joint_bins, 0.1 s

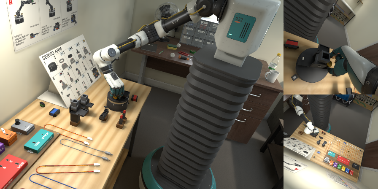R joints -2 50 78 88 -86 -100, 298 -449 96, 0 1 -100, 5 100 1, 13, tips 5 27 125, 26 65 126, 7 45 69, -10 41 62, -21 41 56. Torso joints 450. Base. Camera 1099 76 758, -76 -35 -55, -51 84 17

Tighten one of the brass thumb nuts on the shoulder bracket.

128 128 128 128 128 128 4 130 131 128 127 126 127 128 128 128 128 128 128 128 128 128 128 128 128 128
